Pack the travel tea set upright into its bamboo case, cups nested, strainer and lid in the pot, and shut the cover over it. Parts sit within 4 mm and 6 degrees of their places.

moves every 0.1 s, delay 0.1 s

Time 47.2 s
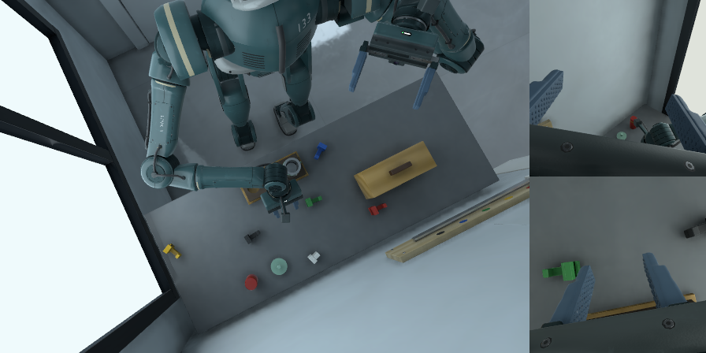C583 R513778256517591463409500457049e430727285 L553658310466506406408520535110e620712358

R491500446500503500496
R491501446500503500500
R491503447499503500495
R492509450499503500500
R493516457499503499500
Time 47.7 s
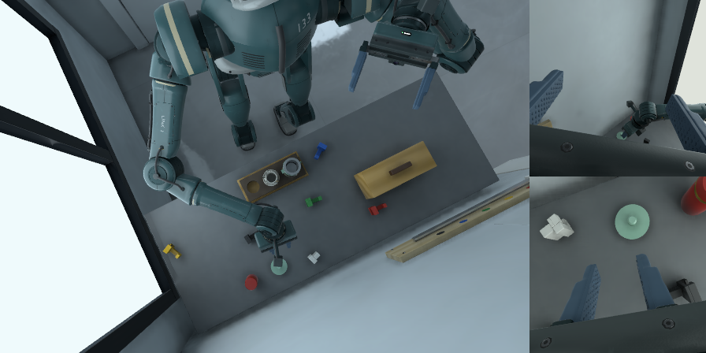C583 R508779228515591462407499463040e433724283 L553658310466506406408520535110e620712358

R496519473
R498518489499502500500
R500511498
hold
hold
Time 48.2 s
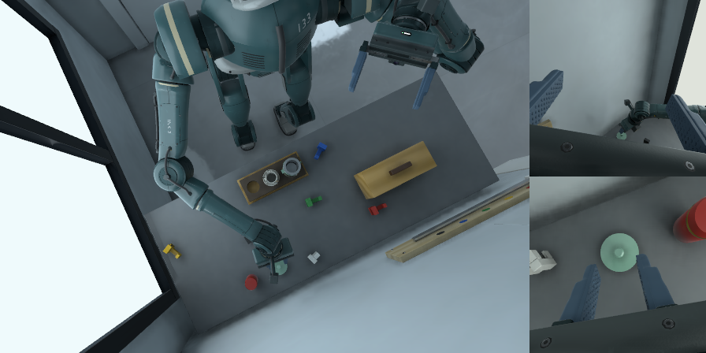C583 R507786218514591460406500466040e439726283 L553658310466506406408520535110e620712358

hold
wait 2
R500506497500500500497
R501513494500500500494
R503521491
R504525488
